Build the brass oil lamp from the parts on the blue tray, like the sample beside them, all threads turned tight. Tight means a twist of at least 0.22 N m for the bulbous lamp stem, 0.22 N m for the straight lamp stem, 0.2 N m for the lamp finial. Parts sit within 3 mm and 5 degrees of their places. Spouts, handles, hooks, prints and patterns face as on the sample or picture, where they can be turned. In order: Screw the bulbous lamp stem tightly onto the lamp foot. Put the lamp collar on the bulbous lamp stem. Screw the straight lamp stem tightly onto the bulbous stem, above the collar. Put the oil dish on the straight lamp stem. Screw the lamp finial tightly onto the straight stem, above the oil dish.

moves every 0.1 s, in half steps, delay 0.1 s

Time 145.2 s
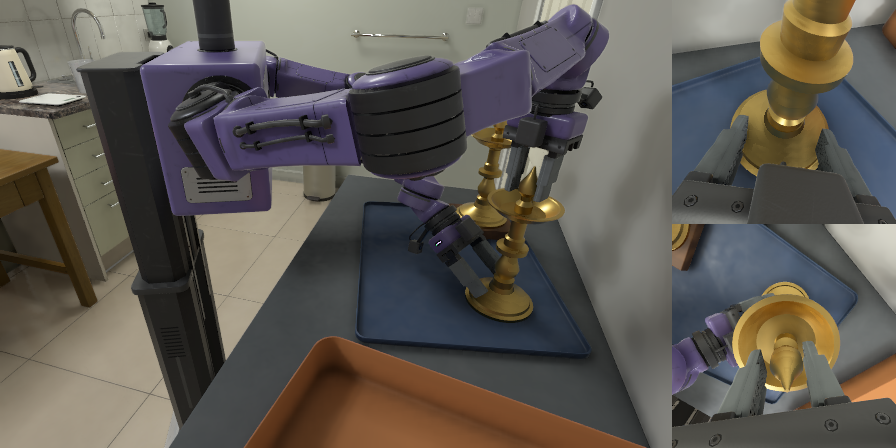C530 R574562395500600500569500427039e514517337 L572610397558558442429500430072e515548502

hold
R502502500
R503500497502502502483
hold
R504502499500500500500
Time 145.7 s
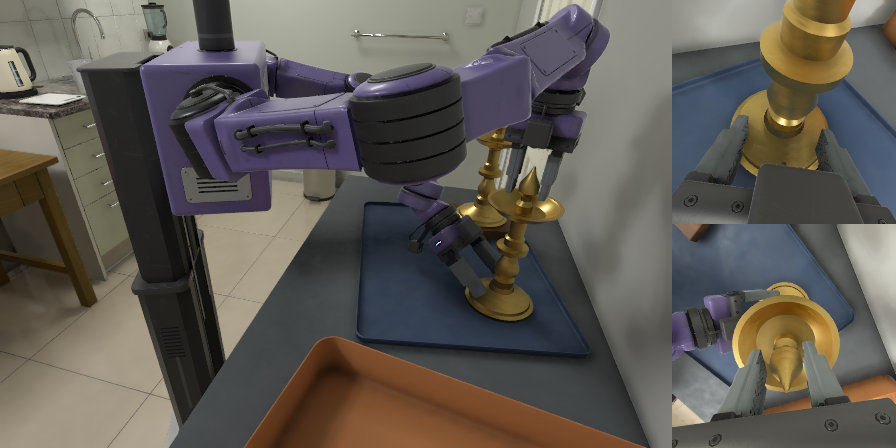C530 R575562394500600500580500440039e514519337 L572610397558558442429500430072e515548502

hold
hold
hold
R500502502500524500500
R500502502500568502500e498490502
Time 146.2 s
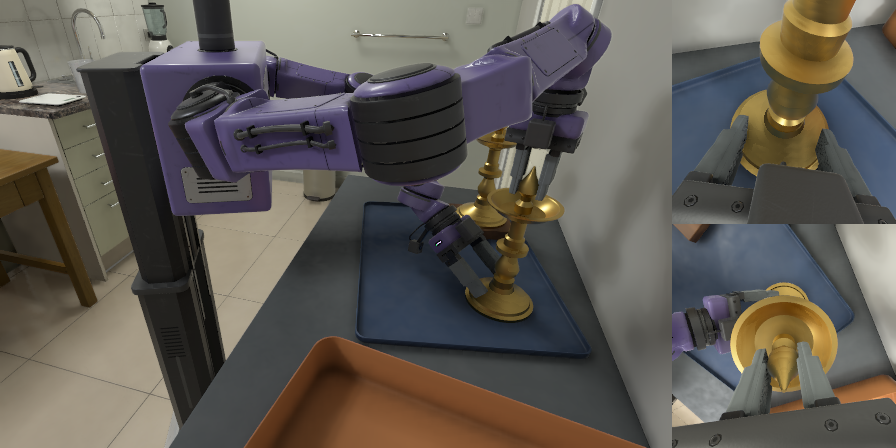C530 R575562394500600500580500440029e514519337 L572610397557558442429500430072e515548502

R500502502500606502490
R500502502500624502500
R500502502500630502500e493472504
R500502502500630502500
R500502502500630502500
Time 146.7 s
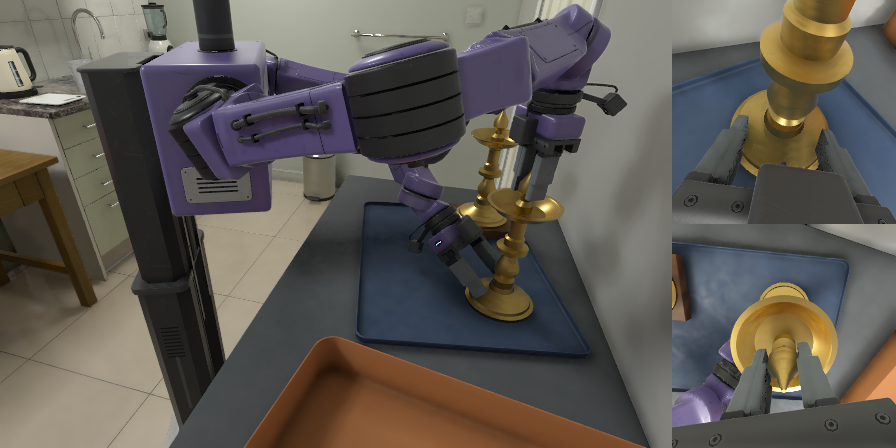C530 R575562394500600500497500400029e513513338 L572610397558558442429500430072e515548502

R500502500500630502500
R500502500500630502500e492470508
R500502500500630502500
R500502500500630502500
R500502500500630502500e490468512
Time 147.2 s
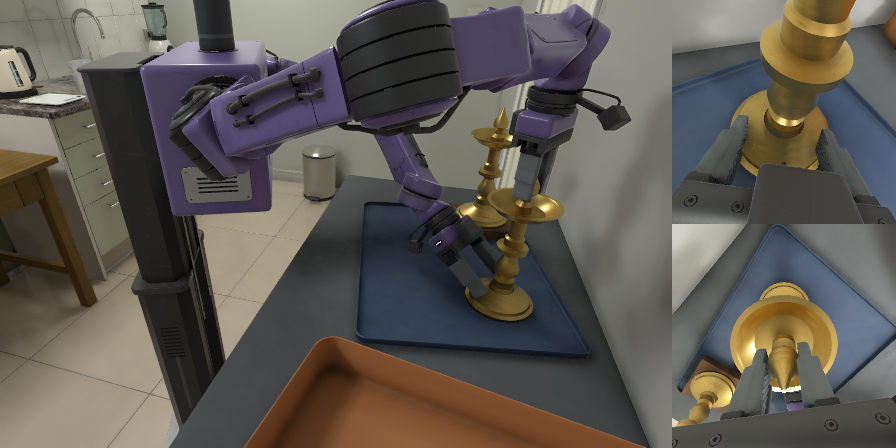C530 R575562394500600500419500441029e511507340 L572610397558558442429500430072e515548502

R500502500500630502500
R500502500500630502500
R500502500500630502500e490464519
R500502500500630502500
R500502500500630502500
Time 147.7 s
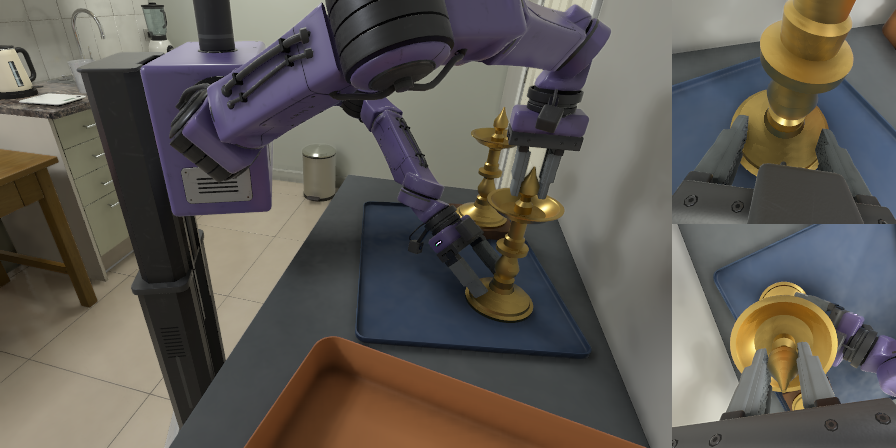C530 R575562394500600500408500538029e509499343 L572610397558558442429500430072e515548502

R500502500500630502500e488460527
R500502500500630502500
R498502500500630502500e488464531
R498502500500630502500
R498502500500630502500
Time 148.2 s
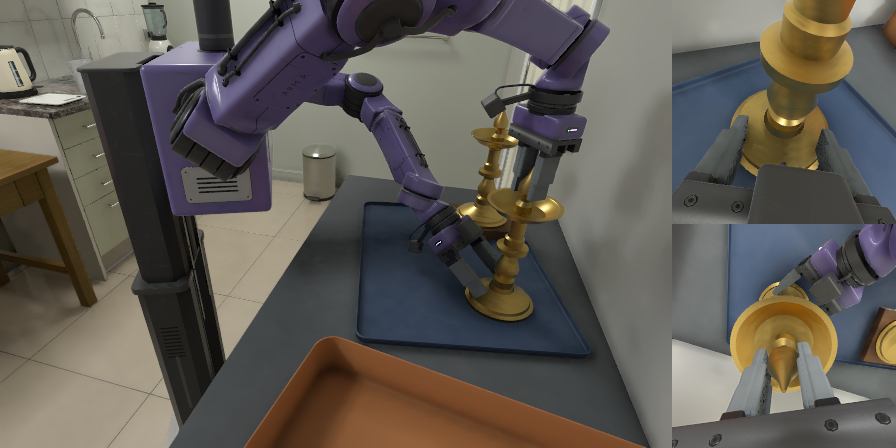C530 R575562394501600500484500599029e506490349 L572610397558558442429500430072e515548502

R498500500500630502500e487462544
R498500500500630502500
R498500500500630502500
R498500500500630502500e485468554
R498500502500630502500
